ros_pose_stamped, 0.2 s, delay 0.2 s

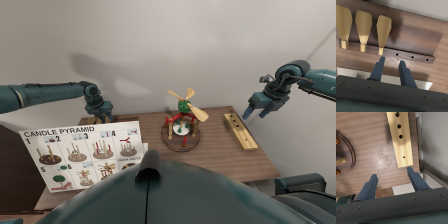R 381 -429 223, 0 -1 -100, -2 -100 1, 70. L 542 285 104, 0 0 -100, -4 -100 0, 34. Base. Head -7 48. Camera 108 -10 605, 66 -8 -74, -12 -99 0
right_pose: {position: {x: 0.3807, y: -0.4287, z: 0.2229}, orientation: {x: 1.000, y: -0.008, z: 0.001, w: 0.004}}
right_gripper: {position: 0.0701}
left_pose: {position: {x: 0.5416, y: 0.2846, z: 0.1043}, orientation: {x: 1.000, y: -0.019, z: -0.002, w: 0.002}}
left_gripper: {position: 0.0340}
base: {forward: 0.0000, left: 0.0000, turn_left: 0.000}
head: {pan: -0.122, tilt: 0.837}

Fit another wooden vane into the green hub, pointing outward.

right_pose: {position: {x: 0.3808, y: -0.4287, z: 0.2230}, orientation: {x: 1.000, y: -0.008, z: 0.001, w: 0.004}}
left_pose: {position: {x: 0.5460, y: 0.3187, z: 0.0817}, orientation: {x: 1.000, y: 0.000, z: -0.002, w: 0.003}}
